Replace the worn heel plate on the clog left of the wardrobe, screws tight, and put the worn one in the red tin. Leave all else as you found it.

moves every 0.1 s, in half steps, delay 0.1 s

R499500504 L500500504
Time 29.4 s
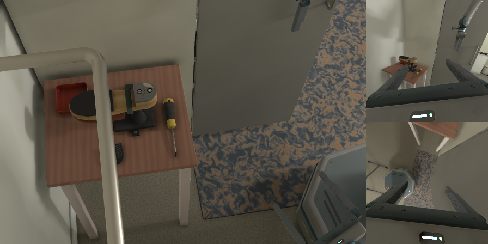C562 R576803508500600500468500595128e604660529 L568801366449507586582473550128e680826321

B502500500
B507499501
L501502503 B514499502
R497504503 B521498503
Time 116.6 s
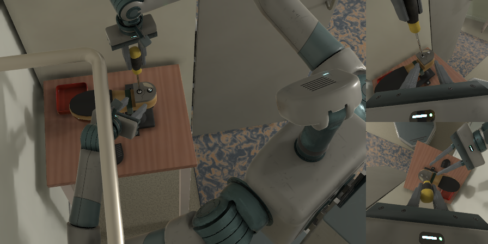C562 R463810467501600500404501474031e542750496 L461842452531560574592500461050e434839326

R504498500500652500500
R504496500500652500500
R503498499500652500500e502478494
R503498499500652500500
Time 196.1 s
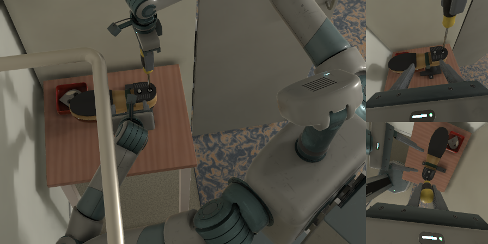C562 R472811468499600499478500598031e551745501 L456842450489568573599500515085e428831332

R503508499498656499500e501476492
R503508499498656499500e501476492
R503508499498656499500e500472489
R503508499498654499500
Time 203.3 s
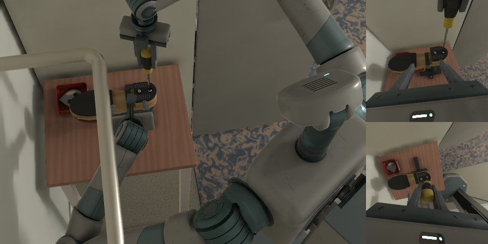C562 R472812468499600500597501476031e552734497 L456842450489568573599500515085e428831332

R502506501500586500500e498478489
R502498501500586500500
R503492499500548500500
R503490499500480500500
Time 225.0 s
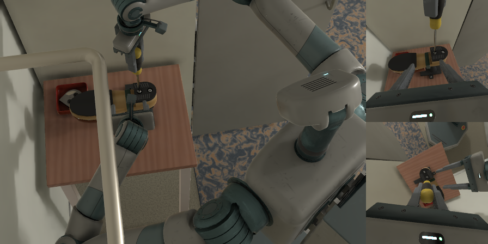C562 R464811466500600500453500412031e542758498 L456842450489568573599500515085e428831332

R502506501501644498500
R502506501501652498500
R504506501500654500500
R504506500500654500500e499490497
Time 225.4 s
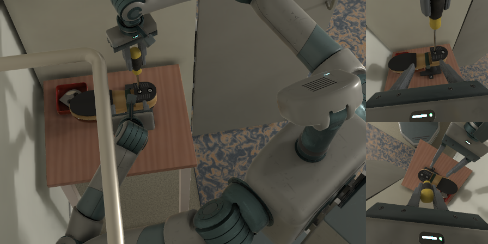C562 R463811466500600500407500463031e541756497 L456842450489568573599500515085e428831332

R504506500500654500500
R504506500501654498500
R504506500501648498500
R504506500501608498500e499494497
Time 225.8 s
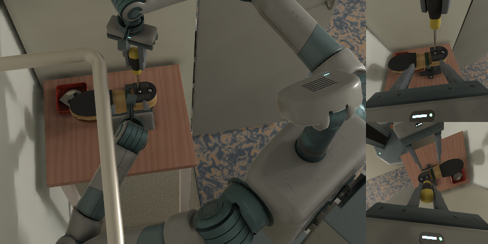C562 R463811466500600500410500543031e542754497 L456842450489568573599500515085e428831332

R504506500501564498500
hold
hold
hold
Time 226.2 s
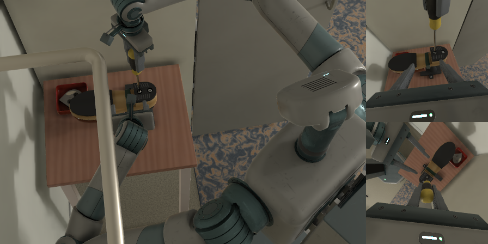C562 R463811466500600500439500579031e542753497 L456842450489568573599500515085e428831332

hold
R506506502498548499500
R506506502498594499500
R504506501498632499500e501490498
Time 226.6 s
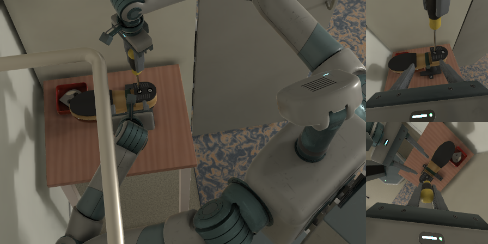C562 R463811466500600500443500582031e542753497 L456842450489568573599500515085e428831332

R504506500499648497500
R504506500499652497500
R505506498499654497500e500484496
R504506500498654499500
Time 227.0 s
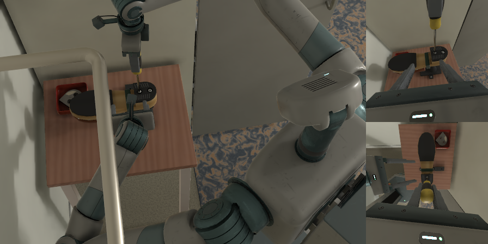C562 R463811467500600500513500599031e543750497 L456842450489568573599500515085e428831332

R504506500498654499500
R504506500498656499500e501484496
R503506499498656499500
R503506499498656499500
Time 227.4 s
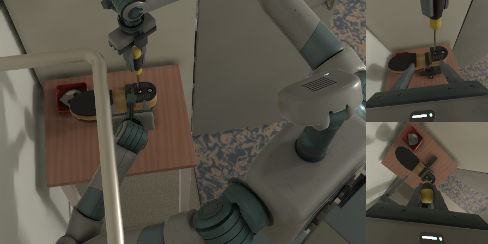C562 R463811467499600500582501558031e544747497 L456842450489568573599500515085e428831332

R503506499498654499500e500480494
R503506499498654499500
R503506499498646499500
R503498499500610500500
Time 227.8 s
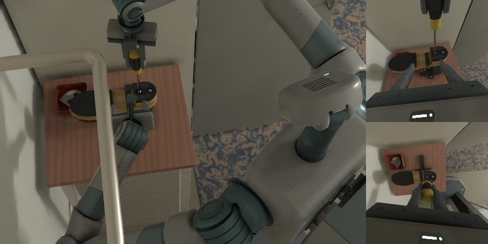C562 R463811467499600500598501479031e544743495 L456842450489568573599500515085e428831332

R503492499500556500500
R503490499499482502500e500498500
R504490500499420502500e499510504
R504492500499376502500e498518506
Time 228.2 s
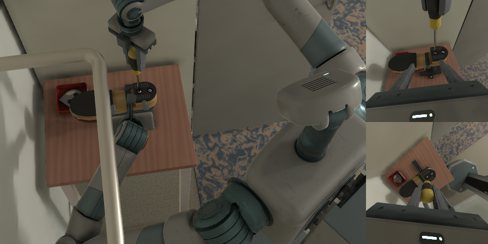C562 R463811467500600500581500442031e544741495 L456842450489568573599500515085e428831332

R504496500500358500500
R504496500500350500500
R504498500500350500500
R504498500500348500500e492528504
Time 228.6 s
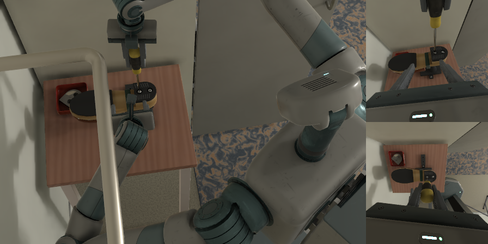C562 R463810466499600499600501508031e544744496 L456842450489568573599500515085e428831332

R504498501502348501500
R504498500502348501500
R503498499502348501500e492520499
R503498499500348500500
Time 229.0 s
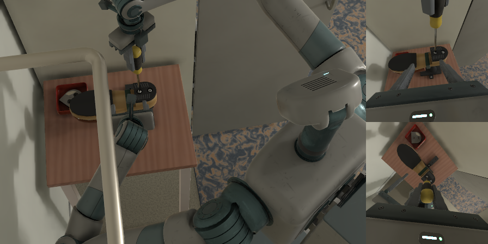C562 R464810467500600499561501579031e543748497 L456842450489568573599500515085e428831332

R503498499500348500500
R503498499500348500500e492520499
R504498501502348501500
R504498500500348500500
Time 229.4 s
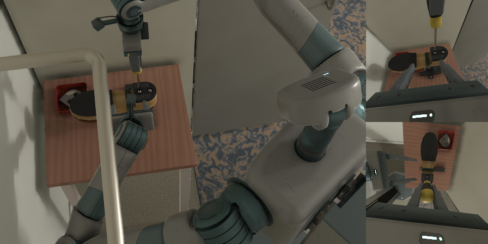C562 R463810466501600500483500599031e542751497 L456842450489568573599500515085e428831332

R504498500500348500500e496520500
R504498500500348500500
R502496501500348500500e496512499
R503498499500348500500
